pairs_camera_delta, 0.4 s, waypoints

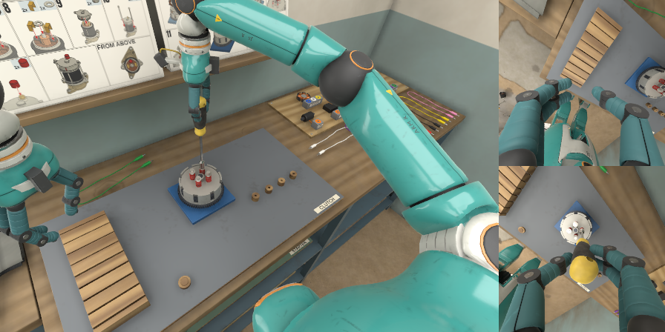R -117 -128 626, -9 68 73, 4 -73 68, 23, tips 0 -21 145, 12 20 146, -12 20 146. L -307 86 430, -9 68 73, 39 -65 66, 30, tips 0 24 145, 12 -23 147, -12 -23 147. Base. Camera 692, 9 -68 -73

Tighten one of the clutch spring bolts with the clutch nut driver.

R: position x=-1 y=+0 z=+0 rotation rx=-2.3 ry=+16.6 rz=+17.7 grip=-15 thumb thumb_x=+0 thumb_y=+21 thumb_z=-9 index index_x=+0 index_y=-17 index_z=-6 middle middle_x=+0 middle_y=-15 middle_z=-5 | L: position x=+0 y=+1 z=+0 rotation rx=-0.1 ry=+0.0 rz=+0.0 grip=-1 thumb thumb_x=+0 thumb_y=+0 thumb_z=+0 index index_x=+0 index_y=+1 index_z=+0
